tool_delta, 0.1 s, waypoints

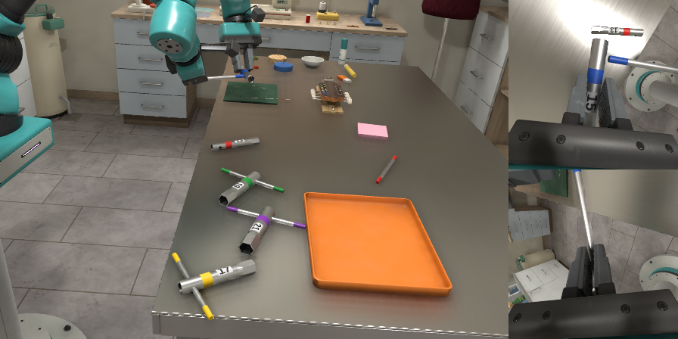R -110 338 1083, 19 70 69, 26 64 -72, 7. L -8 337 1175, 17 86 -49, -94 0 -33, 18. Camera 497, 3 47 88, 100 -6 0

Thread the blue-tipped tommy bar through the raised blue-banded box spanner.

R499500500500500499493 L499503499500500500482
